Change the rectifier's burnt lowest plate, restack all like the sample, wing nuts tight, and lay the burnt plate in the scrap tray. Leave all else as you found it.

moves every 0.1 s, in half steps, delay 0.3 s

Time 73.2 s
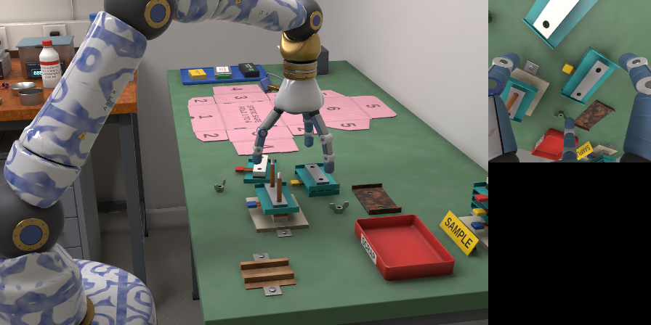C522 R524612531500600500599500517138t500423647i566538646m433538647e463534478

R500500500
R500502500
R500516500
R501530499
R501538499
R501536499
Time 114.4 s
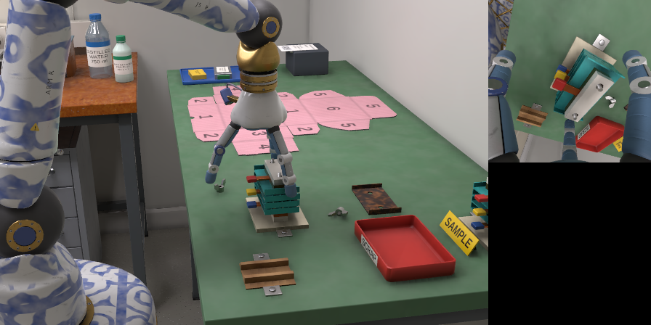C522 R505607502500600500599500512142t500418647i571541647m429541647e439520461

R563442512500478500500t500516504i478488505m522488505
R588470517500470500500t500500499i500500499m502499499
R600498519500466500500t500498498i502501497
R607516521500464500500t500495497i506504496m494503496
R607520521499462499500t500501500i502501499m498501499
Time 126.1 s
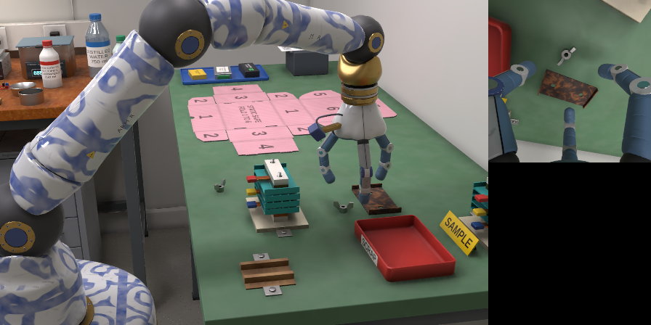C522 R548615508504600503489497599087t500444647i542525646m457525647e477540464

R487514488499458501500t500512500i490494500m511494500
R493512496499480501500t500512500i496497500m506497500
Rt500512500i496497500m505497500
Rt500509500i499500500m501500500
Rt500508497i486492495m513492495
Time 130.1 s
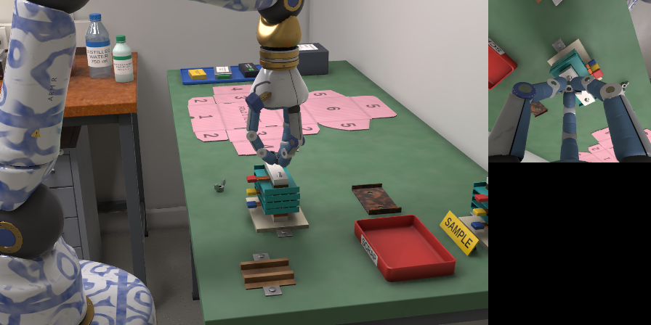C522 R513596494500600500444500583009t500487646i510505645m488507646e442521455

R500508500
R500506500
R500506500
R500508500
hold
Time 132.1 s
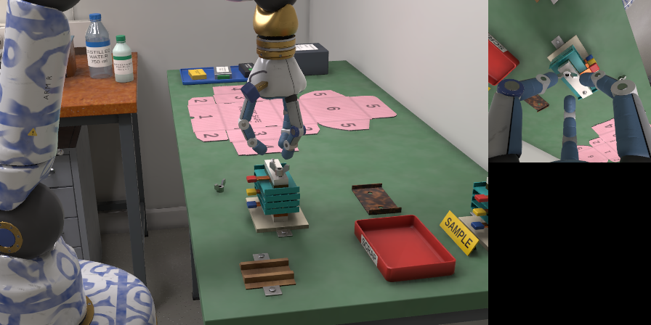C522 R512591495501600501448500586035t500473646i522512646m479513647e440520455

R454546558500584500500
R451546558500586500500
R451546558500586500500
R452548560501586501500
R452548560501586501500
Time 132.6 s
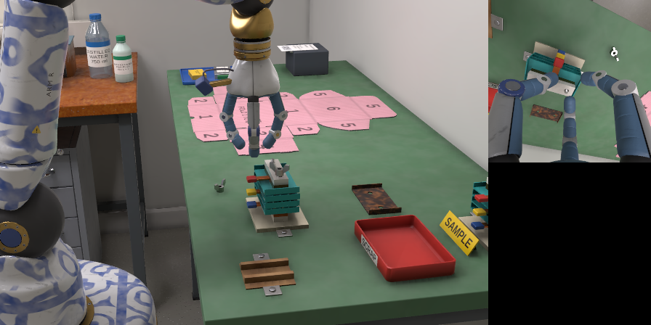C522 R502597508501600500509500600036t500474646i523513647m478513647e438520458

R454548558501584501500
R456548552500578500500
R469552536500556500500
R484552520503530500500
R495536506503512500500
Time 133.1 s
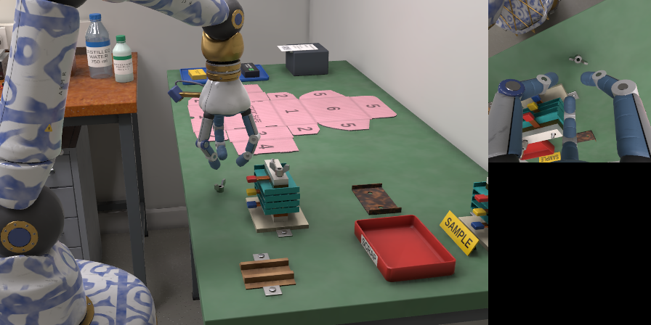C522 R490609524500600500575500567036t500474646i523513647m478513647e441521462

hold
hold
R500498500500500500500
hold
R500500500
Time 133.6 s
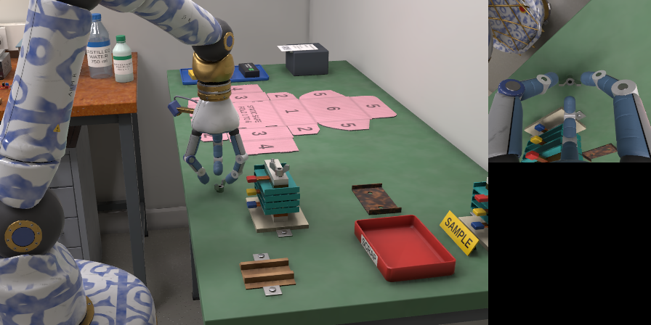C522 R486618527500600500587499550036t500474646i523513647m478513647e444522466

R500502500t500502500i497499500m502498500
R503512500t500504500i495498500m504497500
R504522498t500504500i495498500m504497500
R503526500t500504500i495497500m505498500
R500524500t500504500i495497500m505498500
R500514500t500504500i495497500m505498500
Rt500504501i495497500m505497500
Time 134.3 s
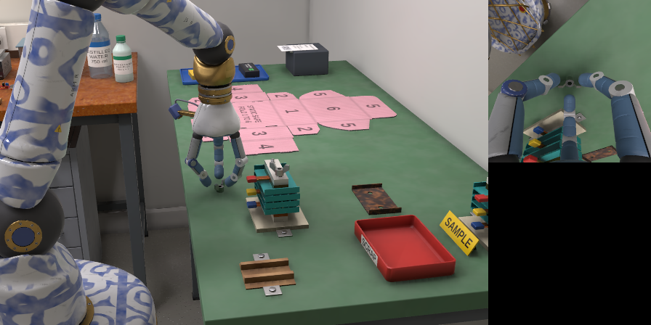C522 R487620527500600500587500550028t500477646i519511647m481511647e445523466

Rt500504500i495497500m504497500
Rt500505500i495497500m505497500
Rt500506500i495497500m500499500
Ri500500499
Rt500506499m500500499
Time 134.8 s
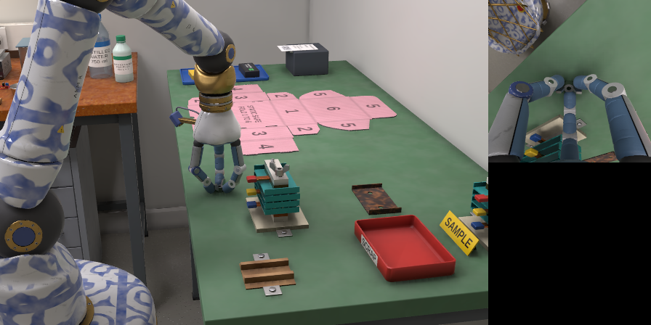C522 R487623528501600501587499550015t500483647i512507647m487508647e447523467

R500502497t500503498i494497497m507496497
R501490499t500506496i489494495m512493494
R501472499t500508495i486492493m515490492
R506444497i488494494
R514424491i489495494m513492493
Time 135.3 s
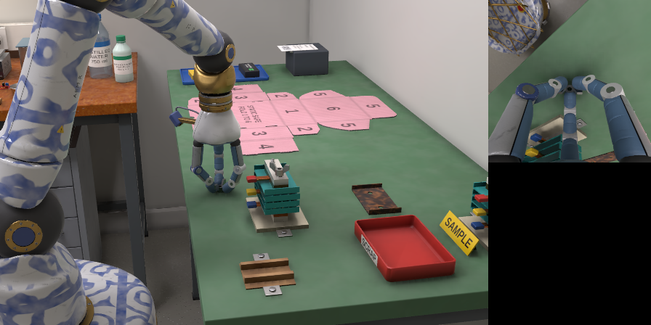C522 R487623527500600500587499550011t500488647i511506646m487509647e447523467

R529418478m512492493
R546420466i489496494
R562434454499500501500
R572450447
R572464447
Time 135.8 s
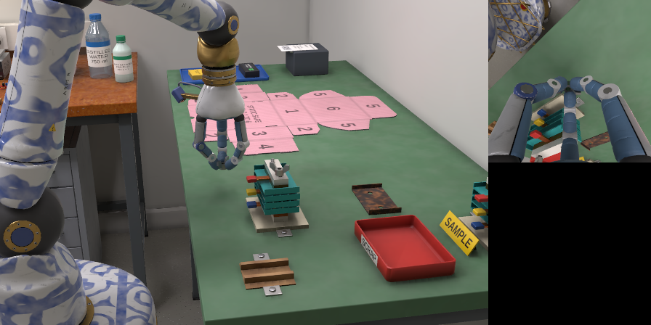C522 R490609525501600501587499550008t500487646i509504646m488507647e442521464

R565470451
R547486465e522506488
R530502476
R514506488
hold
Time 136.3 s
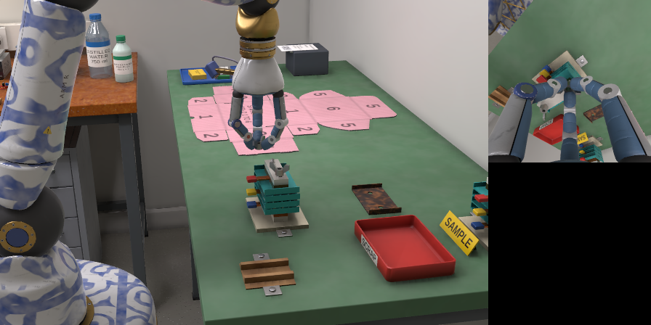C522 R507596512500600500587500550008t500487646i508505646m488507647e444521461

R500500500
hold
hold
R500508503
R502516504
R502518504
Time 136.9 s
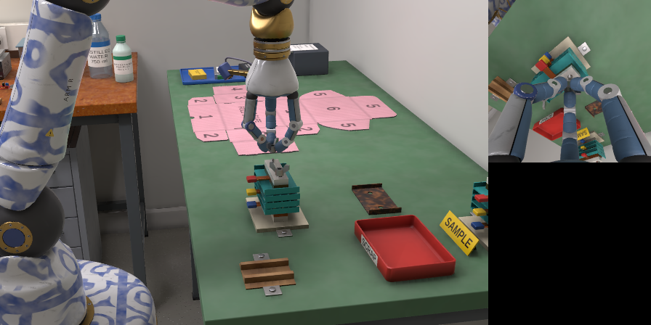C522 R511596509500600500587500550008t500487646i508505646m488507647e447522460

R501512501
R500508500
R499506499
R499506499
R500506500
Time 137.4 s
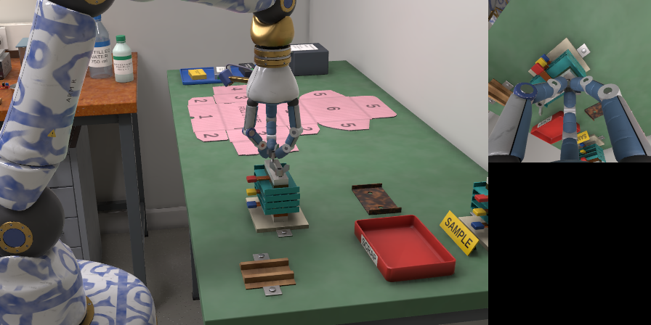C522 R511600510500600500587500550008t500487646i508505646m488507647e448523460

hold
R500502500i489497495m512491493
hold
hold
Rt500505498i495498498m506496497
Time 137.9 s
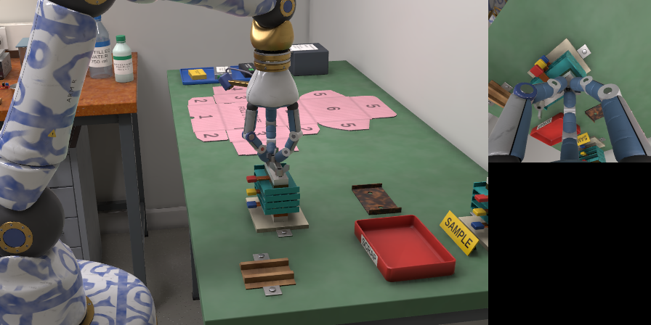C522 R511601510500600500587500550008t500487646i508505646m488507647e448523460

R500500500500498500500t500499500i500499500m501500500
Ri501500500m499500500
Rt500498500i501501500m499501500
Ri502502499m499501499
R500498500t500497499i502502499m498501499
R500484500t500491500i509506500m493504500
R501470499t500485500i514508501m489506500
R501462499500496500500t500484500i517510501m486508500
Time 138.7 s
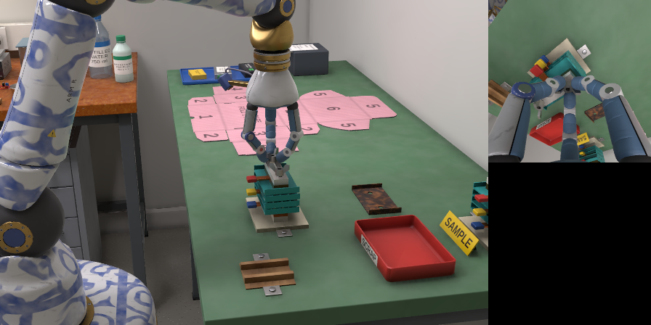C522 R511601510500600500586500551013t500485647i510506646m486509647e448523460

R504462498500492500500t500484500i517510500m485509500
R506464497500486500500t500484500i517509500m484509500
R510468495500478500500t500483500i516509500m484509500
R515488492500466500500t500482500i516509500m483509500
R521510489500454500500t500482500i516510500m483510500
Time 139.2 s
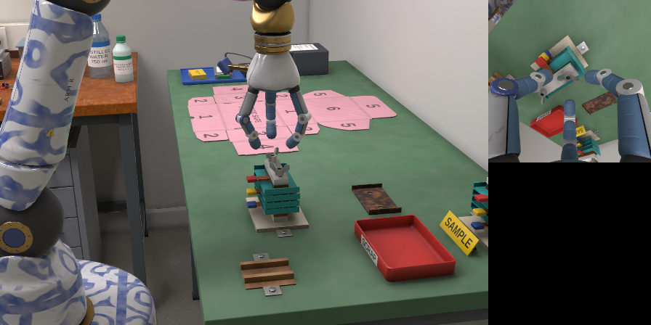C522 R512593510500600500584500554055t500464647i530517647m469518647e447522460

R522522491500452500500t500482500i516510500m484510500
R520520491500456500500t500485499i515509499m486508499
R515518492500464500500m492505499
R512514493500470500500t500496500
R507508496500482500500i502501500
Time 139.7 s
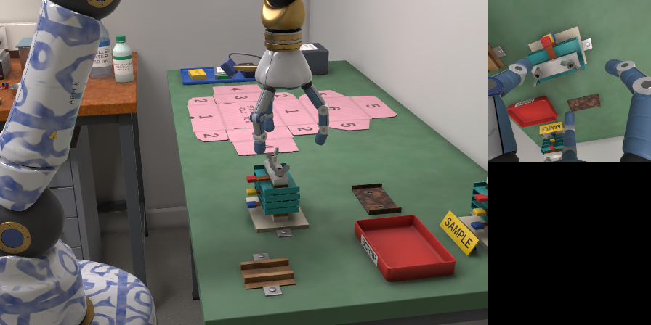C522 R516593508500600500561500579111t500436647i554532647m445532647e450523459

R504502498
hold
hold
R496500507
R492500512
R495506509
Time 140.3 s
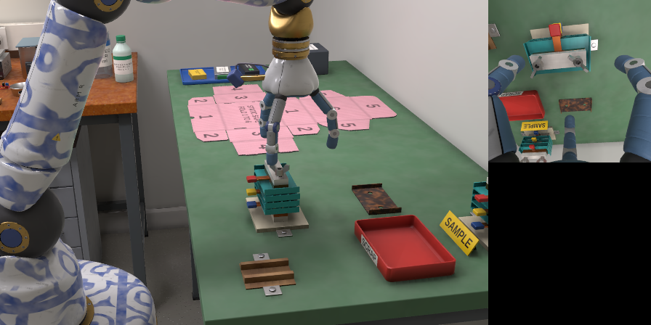C522 R518596506500600500546500589126t500429647i562536647m439536646e453524458

R497516503
R501528501
R502532504
R499522521500496500500
R498508540500492500500
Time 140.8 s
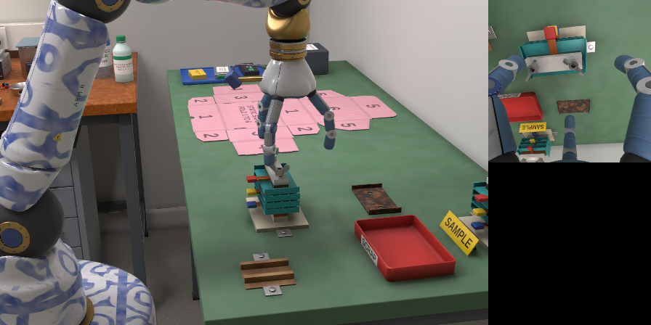C522 R517597508500600500546500589126t500429647i562536647m439536646e453524459

R515502539500490500500
R535500524500490500500
R541500497500492500500t500504501
R534500472500492500500
R511500456501490499500t500502500
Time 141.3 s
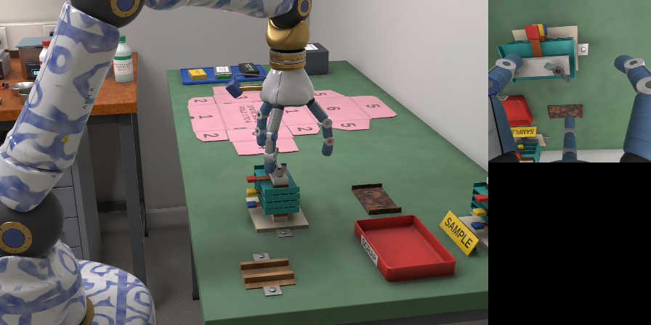C522 R518602514500600500542500591128t500426646i562536647m439536646e457527461

R484500452501490499500
R458498469500490500500t500498499
R447498492500490500500t500496499
R452500519500490500500t500495499
R465500541499492501500t500496500
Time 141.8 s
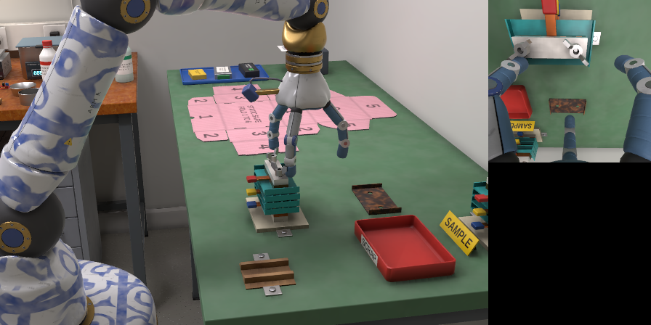C522 R523602508500600500535500594123t500433647i562536647m439536646e459527459

R492500550499492501500t500498500
R518500545500492500500
R537498521500492500500t500503501
R544498497501492501500t500505501
R536500468500490500500t500505501
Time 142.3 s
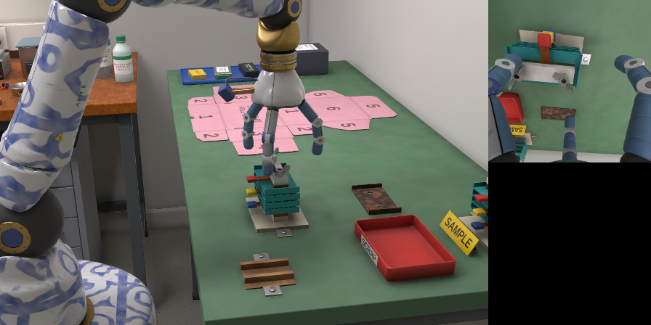C522 R514602513500600500526500596129t500425646i562536647m439536646e454525460

R514502453501490499500e494494475
R482500455501490499500
R461500466500490500500
R449498490500492500500t500496499
R448498517500492500500
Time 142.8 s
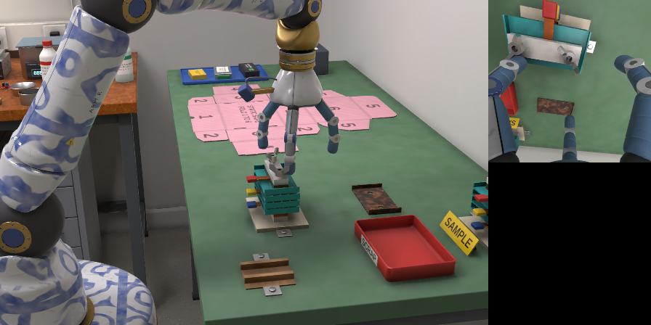C522 R521602511500600500519500598124t500432647i562536647m439536646e459527459

R469500539499492501500t500497499
R493500548499492501500
R521500542500492500500
R536498523500492500500
R541498494500490500500t500505502
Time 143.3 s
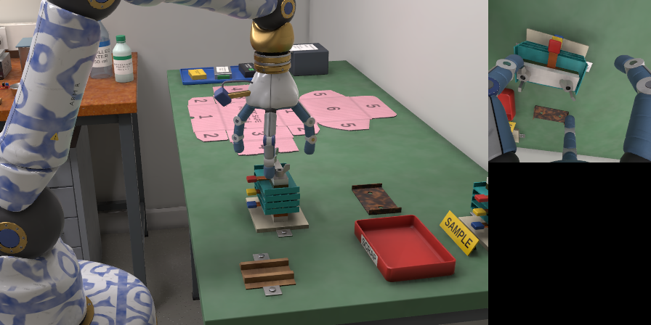C522 R511602511500600500511500599128t500427646i562536647m439536646e451524458

R536500468500490500500
R510500452501490499500t500501501
R483502451500490500500
R459500467500490500500t500496499
R449500490500492500500
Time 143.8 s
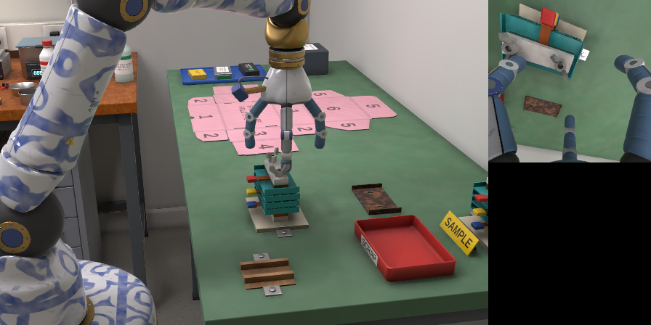C522 R518602514500600500504500600124t500431647i562536647m439536646e459527459

R451498520500492500500t500496499
R466498539500492500500t500498499
R496500545499492501500
R520500540500492500500t500502500
R539500520500492500500t500504501
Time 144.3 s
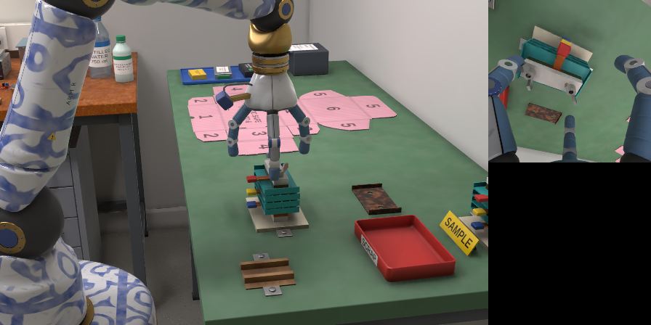C522 R509602509501600500495500600127t500427647i562536647m439536646e449523457

R545498496501490499500t500505501
R532500475t500503501
R512500467
R501500476500498500500
Rt500496499
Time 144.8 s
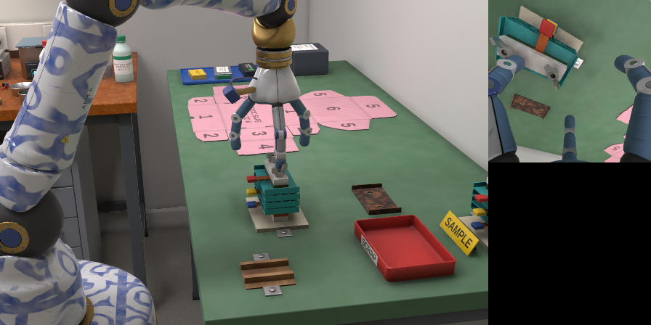C522 R513602516500600500488500599125t500430647i562536647m439536646e456526459

Rt500494499
Rt500493499
R504500496500508500500t500492498
R525500488500546500500t500491498
R547500479500590500500t500490498
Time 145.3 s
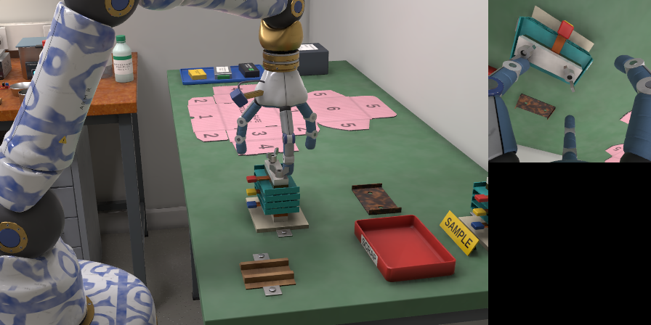C522 R515602512500600500486500599122t500434648i562536647m439536646e455525458

R556498467500614500500t500490498
R551498457500620500500t500490498
R539498449499620499500
R529500442497618500500t500491498
R515500437500618500500
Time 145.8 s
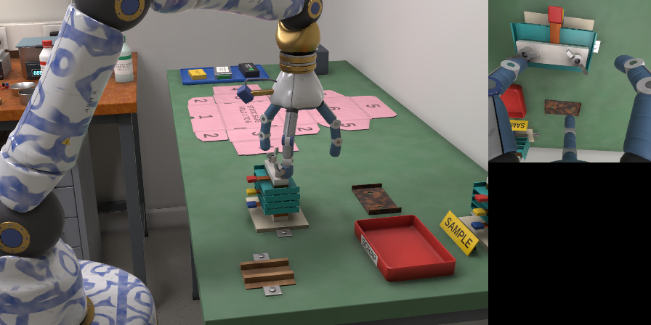C522 R523602508500600500537500593124t500431647i562536647m439536646e459527459

R502498436500620500500
R487498438499620499500t500493498
R477498443497620500500
R466498449499620501500
R458498458500620500500
